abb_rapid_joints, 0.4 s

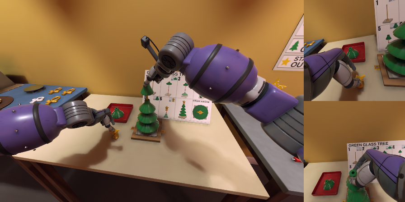R joints 121 15 -67 86 -131 74 -85, 657 95 287, 16 60 -79, 96 -26 0, 8, tips 15 33 123, 15 67 125, 6 45 63, -10 43 55. L joints 103 66 -79 112 41 -59 88, 588 258 81, 17 -26 -95, -91 -41 -5, 16, tips 15 -25 125, 16 -68 126, 6 -44 74, -10 -40 66. Torso joints 291. Base. Head 8 32. Camera 210 12 475, 84 12 -52, 14 -99 0
T_ROB_R: MoveAbsJ [120.7,14.6,-66.6,85.7,-131.2,73.8,-84.5], vmax, fine, tool0;
T_ROB_R: g_MoveTo 8.0;
T_ROB_R: Set_thumb [15.1,33.1,123.4];
T_ROB_R: Set_index [15.3,67.1,124.7];
T_ROB_R: Set_middle [6.2,45.2,62.8];
T_ROB_R: Set_ring [-9.9,43.4,55.4];
T_ROB_L: MoveAbsJ [103.0,66.0,-78.5,112.3,41.5,-59.2,87.6], vmax, fine, tool0;
T_ROB_L: g_MoveTo 15.8;
T_ROB_L: Set_thumb [15.1,-25.3,124.5];
T_ROB_L: Set_index [15.5,-68.4,125.8];
T_ROB_L: Set_middle [6.1,-43.7,74.0];
T_ROB_L: Set_ring [-9.8,-40.2,66.1];
Set_torso [290.6];
Set_base [0.0,0.0,0.0];
Set_head [7.9,31.5];

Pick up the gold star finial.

T_ROB_R: MoveAbsJ [117.4,15.6,-68.4,87.3,-134.1,71.4,-82.9], vmax, fine, tool0;
T_ROB_R: g_MoveTo 0.0;
T_ROB_R: Set_thumb [17.1,44.3,120.3];
T_ROB_R: Set_index [17.3,56.1,121.7];
T_ROB_R: Set_middle [6.2,45.3,62.9];
T_ROB_R: Set_ring [-9.9,43.4,55.3];
T_ROB_L: MoveAbsJ [98.2,64.6,-79.4,109.9,36.3,-55.6,90.2], vmax, fine, tool0;
T_ROB_L: g_MoveTo 7.3;
T_ROB_L: Set_thumb [15.2,-32.2,122.6];
T_ROB_L: Set_index [15.6,-61.3,123.8];
T_ROB_L: Set_middle [6.1,-43.7,72.8];
T_ROB_L: Set_ring [-9.8,-40.2,64.9];
Set_base [0.2,-0.1,0.0];
Set_head [7.8,31.5];
